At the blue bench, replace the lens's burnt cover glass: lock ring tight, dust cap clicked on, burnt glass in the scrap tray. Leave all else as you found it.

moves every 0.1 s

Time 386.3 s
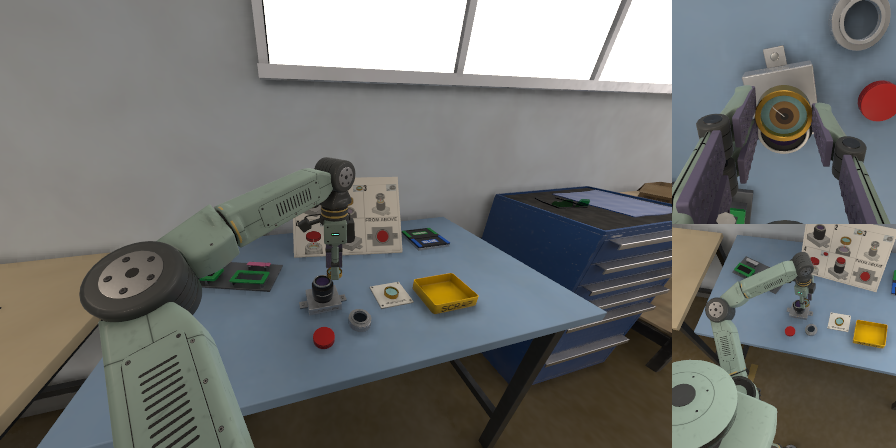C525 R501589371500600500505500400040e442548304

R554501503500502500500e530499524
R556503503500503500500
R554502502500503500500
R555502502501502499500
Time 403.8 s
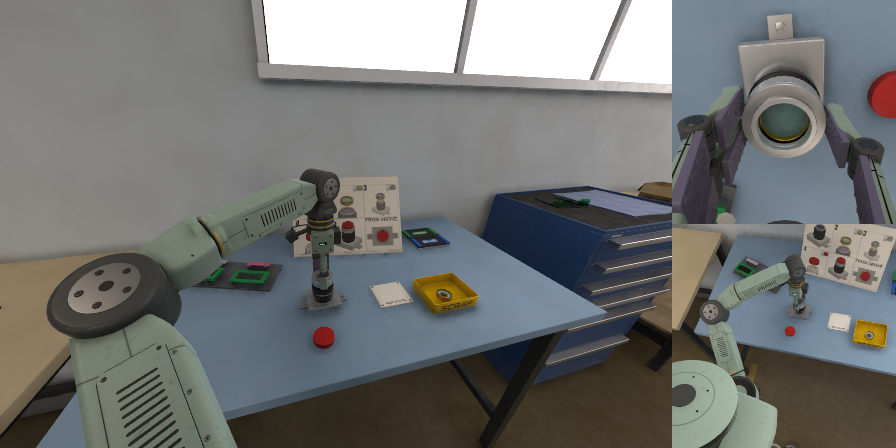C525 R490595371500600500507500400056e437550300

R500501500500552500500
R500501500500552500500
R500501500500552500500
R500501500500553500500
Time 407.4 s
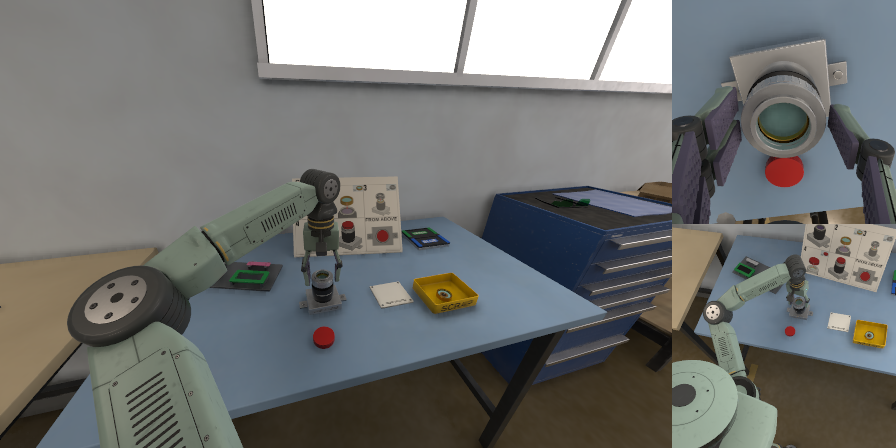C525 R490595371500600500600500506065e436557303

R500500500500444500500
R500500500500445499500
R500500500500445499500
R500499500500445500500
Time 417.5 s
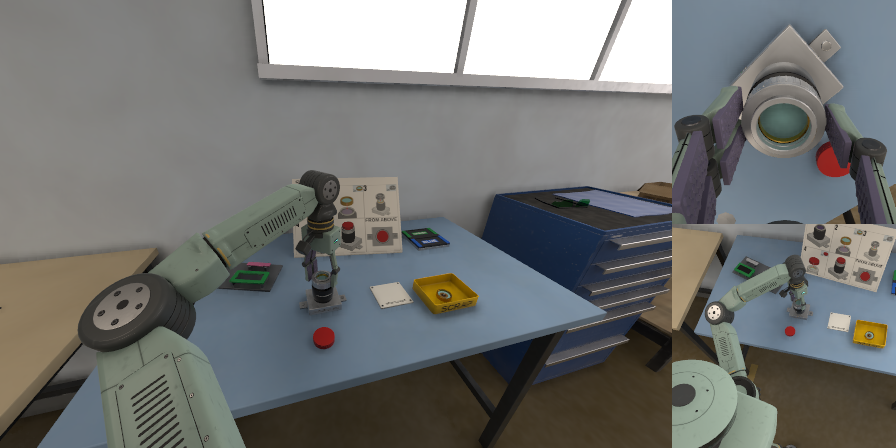C525 R490596371500600500587500451061e435561304

R500500500500457500500
R500500500500447500500
R500500500500445500500
R500500500500445500500
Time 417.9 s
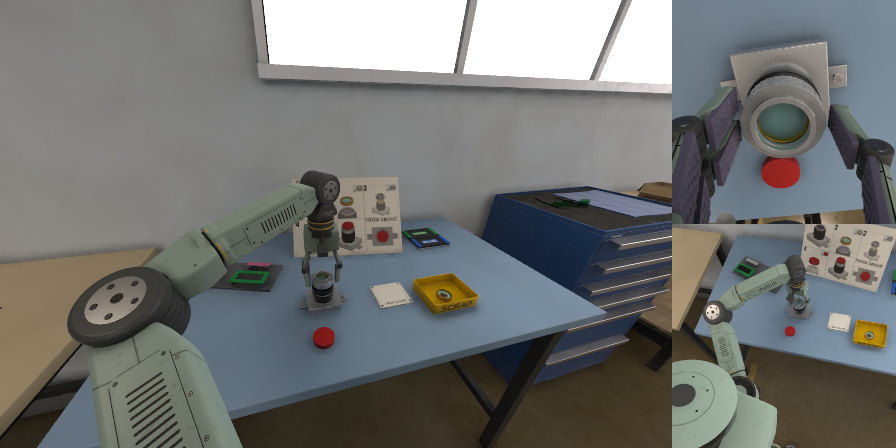C525 R490596371500600500598500519065e436557303

R500500500500444500500e502483492
R500499500500444500500
R500499500500445500500
R500500500500445500500e500494496
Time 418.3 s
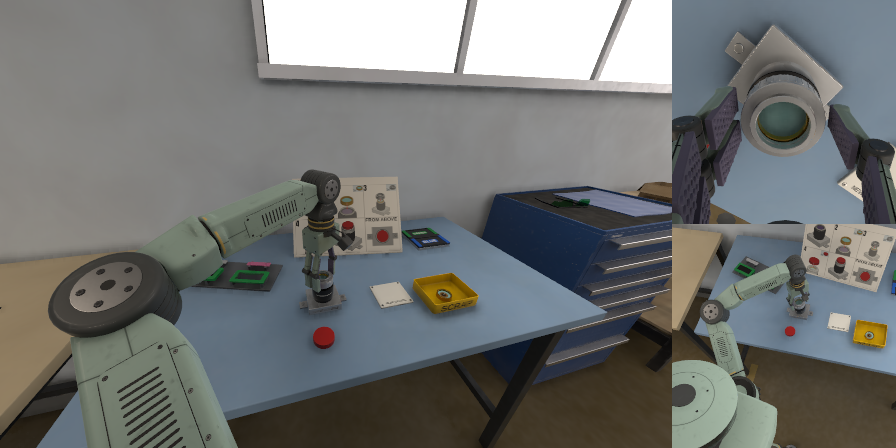C525 R490595371500600500552501586065e437549300

R500500500501445500500e499499498
R500500500500446500500e499498498
R500500500500445500500e499501500
R500500500500444500500
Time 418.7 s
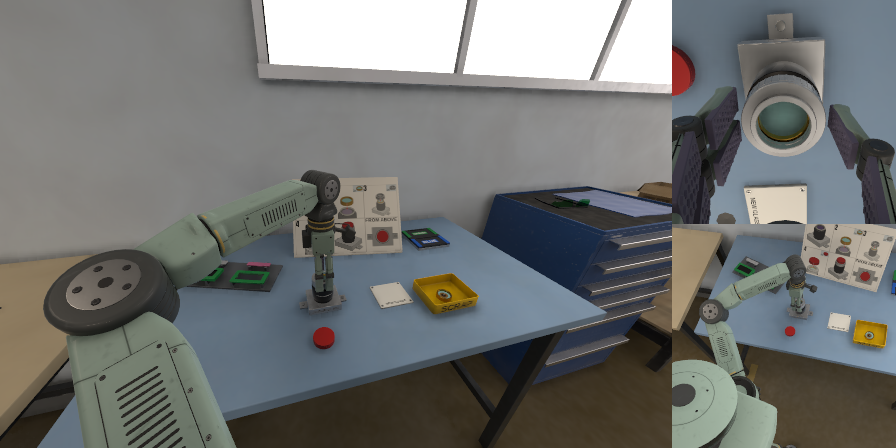C525 R490596371500600500482500598065e437549300

R500501500500445500500e499502500
R500499500500445500500
R500500500500446500500e499502500
R500500500500445500500e499503500
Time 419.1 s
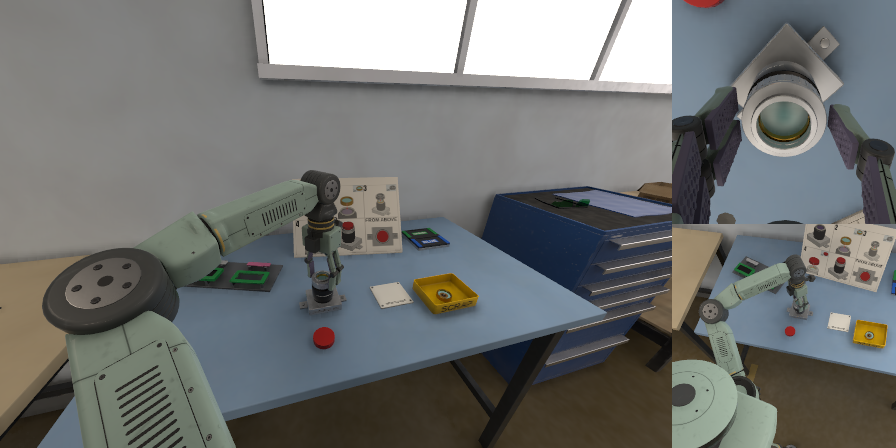C525 R490596371500600500411500545065e437549300

R500500500500445500500e500500499
R500500500500444500500e499502500
R500500499500444500500e499501500
R500501500500444500500e499503501
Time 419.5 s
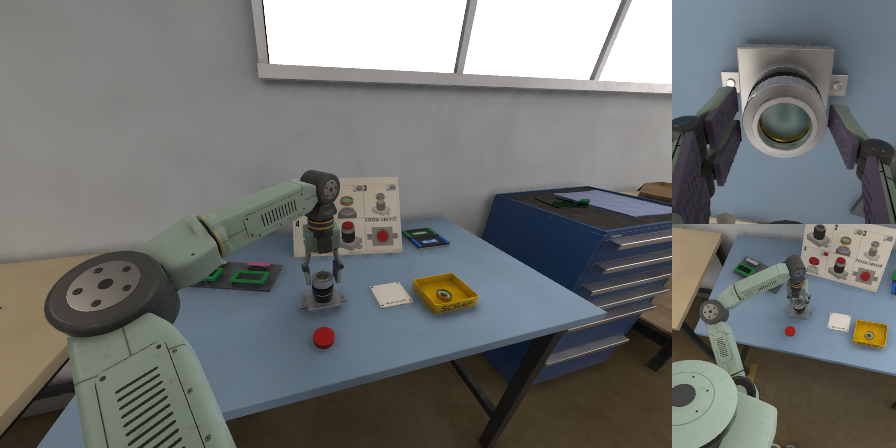C525 R490596371500600500407500464065e437549300

R500500500500446500500
R500500500500445500500e500502501
R500499500500449500482
R500500500500466500500e500500500
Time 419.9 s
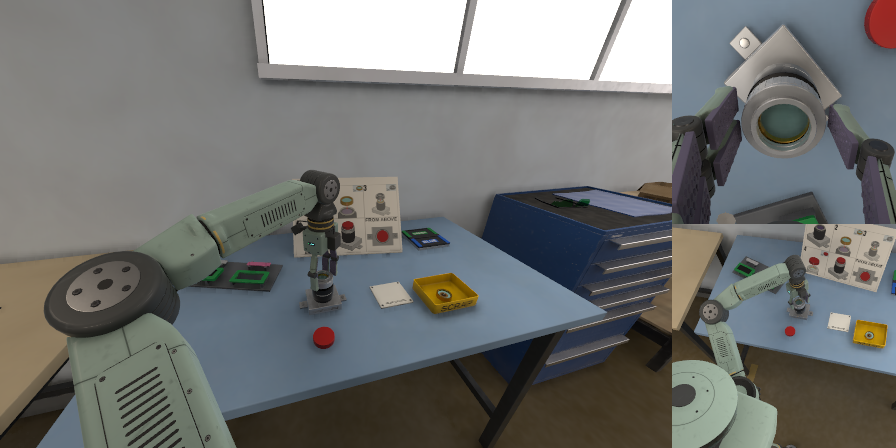C525 R490596371500600500461500408064e437549299

R500500500500487500500
hold
hold
R500501500500522500500
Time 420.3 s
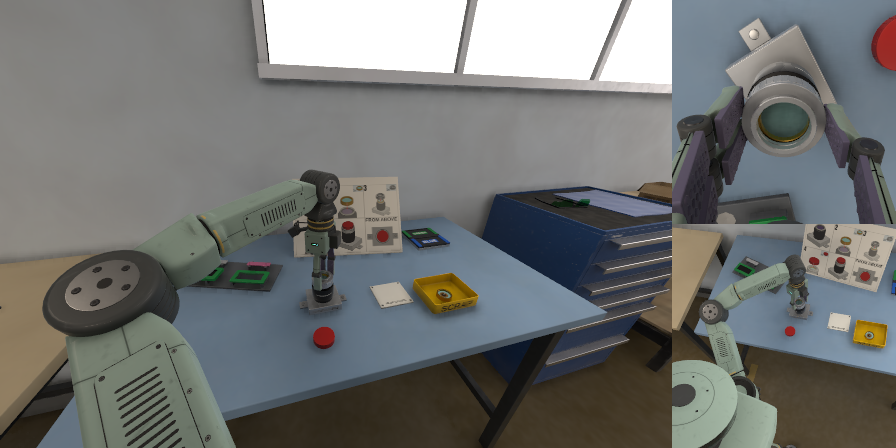C525 R490595371500600500472500404056e437549299

R500501500500544500500
R500501500500553500500
R500501500500553500500
R500501500500554500500
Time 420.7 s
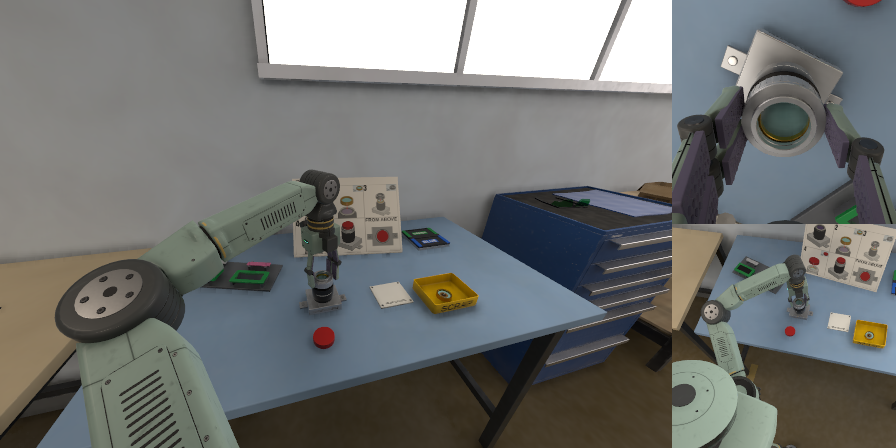C525 R490595371500600500416500445056e436554301

R500501500500554500500
R500501500500554500500
R500501500500553500500e500502501
R500501500500554500500
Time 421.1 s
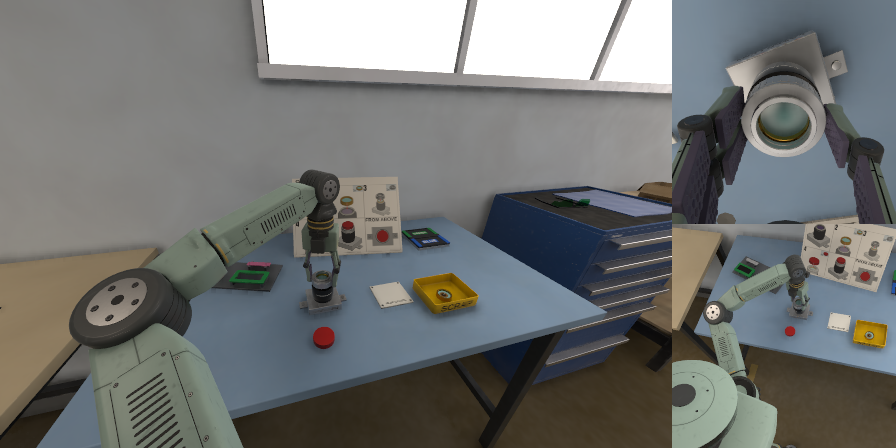C525 R490595371500600500403500522056e435558303

R500501500500552500500
R500501500500552500500e500497499
R500501500500553500500
R500501500500553500500
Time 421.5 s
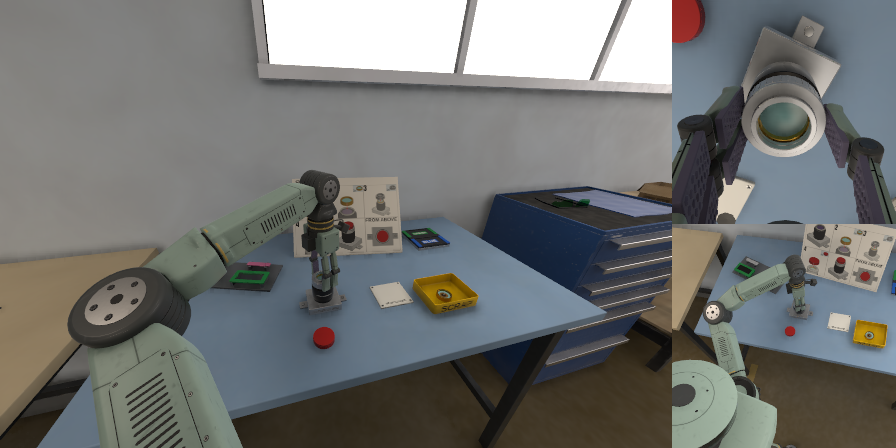C525 R490596371500600500446500584056e435558303

R500501500500553500500e500498499
R500501500500553500500e500494497
R500501500500553500500
R500501500500552500500e500499499
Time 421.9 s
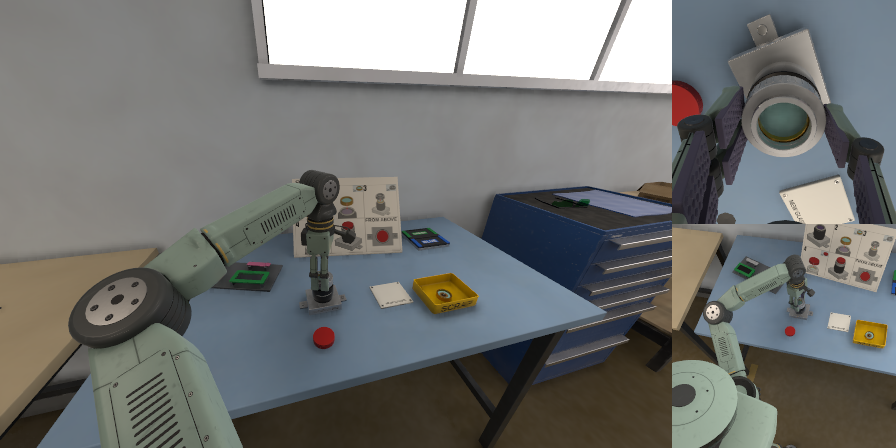C525 R490596371500600500522500597056e435558303

R500501500500551500500
R500501500500546500500
R500501500500538500500
R500501500500528500500e499502500
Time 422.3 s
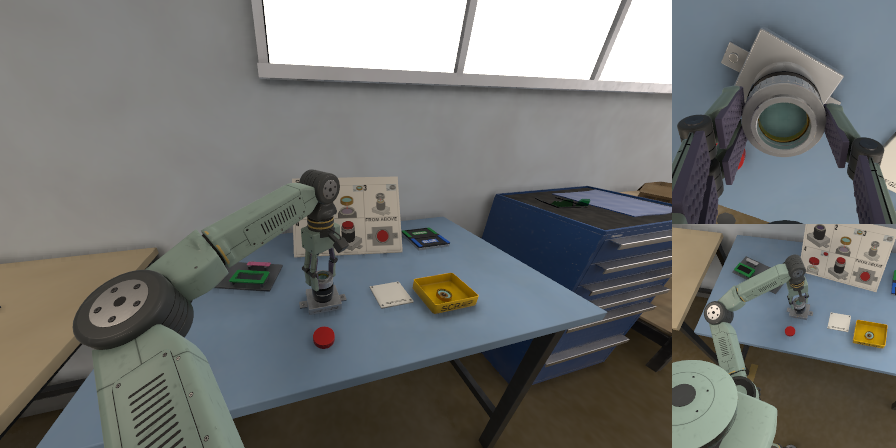C525 R490595371500600500578500563056e435560304

R500500500500520500500e500493497
R500501500500517500500e500490496
R500500500500516500500
R500500500500512500500
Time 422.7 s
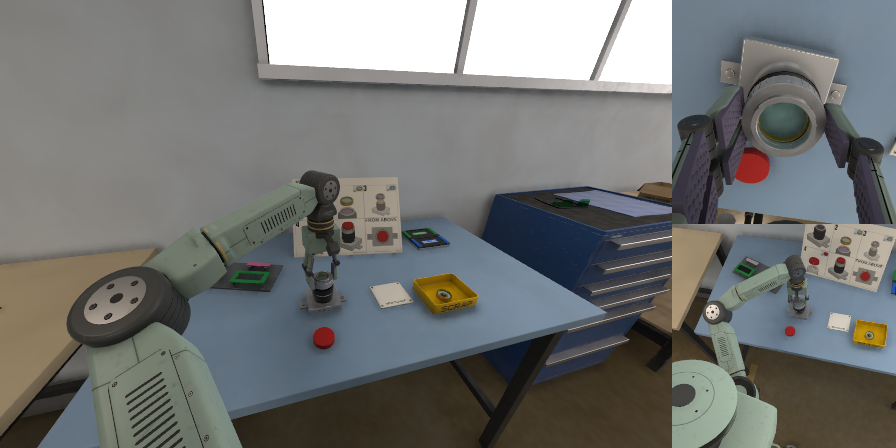C525 R490596371500600500590500543056e435557303

R500500500500508500500
R500500500500507500500
R500500500500507500500
R500500500500500500500
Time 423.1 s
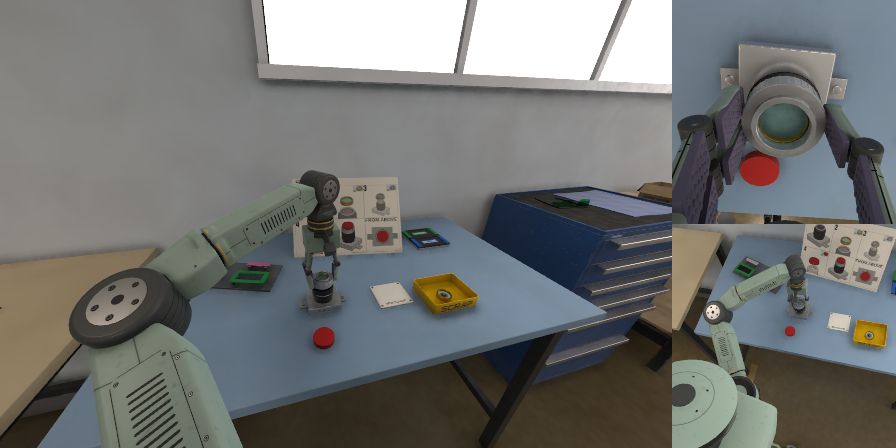C525 R490596371500600500595500532056e435558303

hold
hold
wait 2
R500500499500500500500
R500500499500505500500
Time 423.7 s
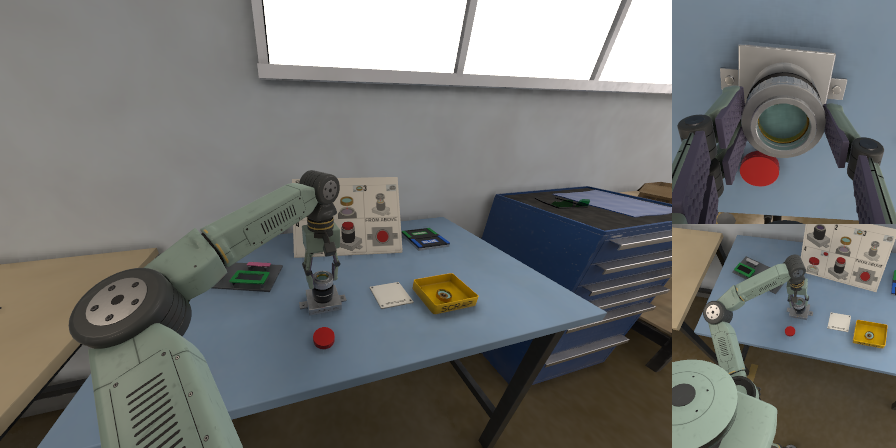C525 R490596371500600500595500532056e435558303

R500500499500509500500
R500500499500508500500
hold
hold
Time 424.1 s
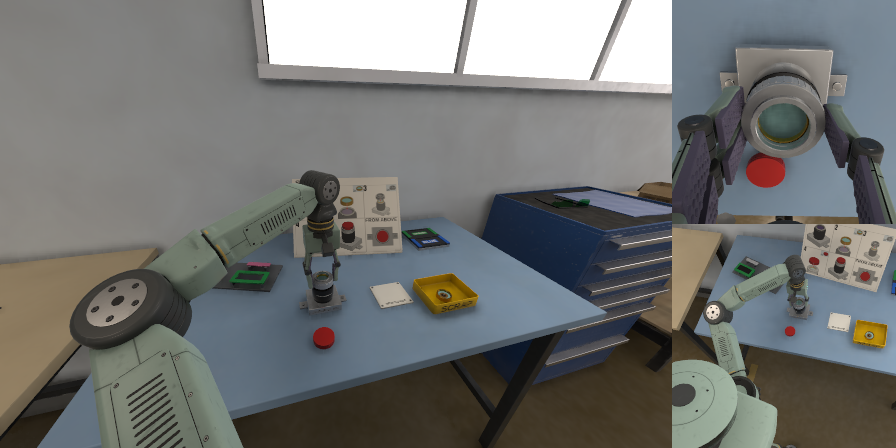C525 R490596371500600500597500526056e435559303

R500500500500503500510
R500500500500502500509
hold
hold
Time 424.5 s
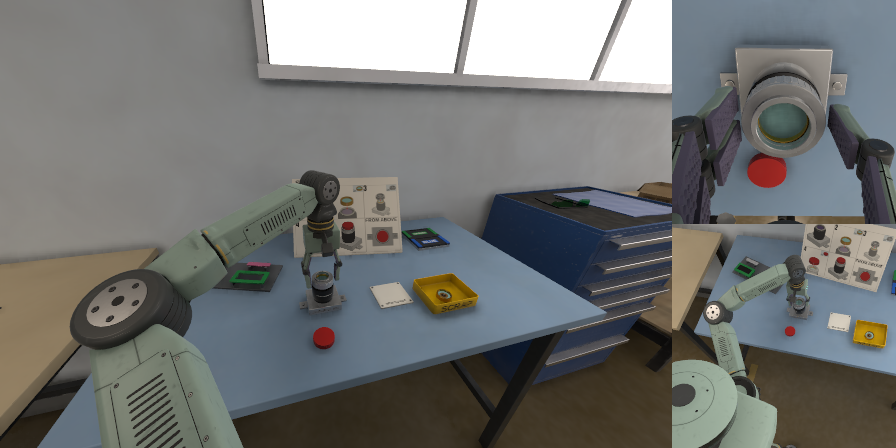C525 R490596371500600500597500525065e435559303

R500499500
R500494500
R500487499
R500479496
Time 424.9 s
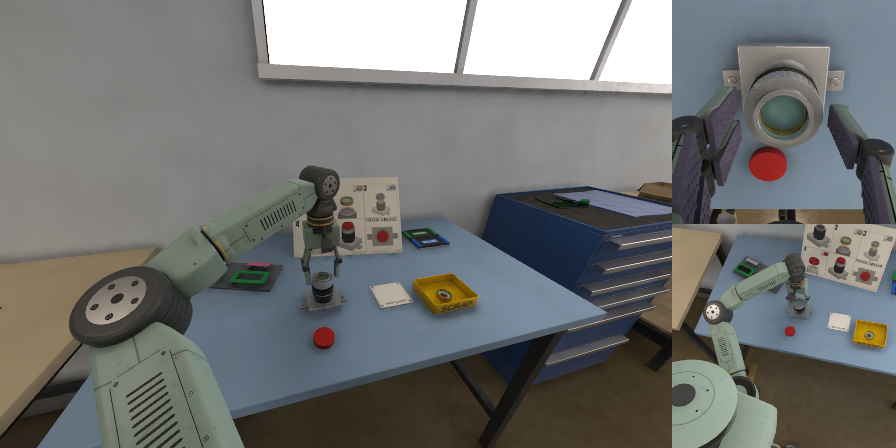C525 R490593371500600500597500524065e436557303

R500476491500500500503
R502482476500500500503
R502493462
R503500454
